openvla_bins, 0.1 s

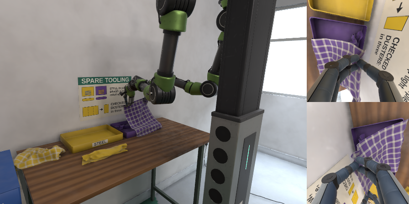R -57 -30 1420, -41 81 41, 52 58 -62, 0, tips 0 -6 144, 12 4 146, -12 4 146. L -186 14 1309, -22 79 57, -63 -57 53, 0, tips 0 7 145, 12 -6 147, -12 -4 147. Base. Camera 1344, 4 -98 -21

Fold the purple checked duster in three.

124 126 132 130 128 130 0 128 128 128 128 128 128 128 128 128 125 126 131 130 128 129 0 128 128 128 128 128 128 128 128 128 128 128 128
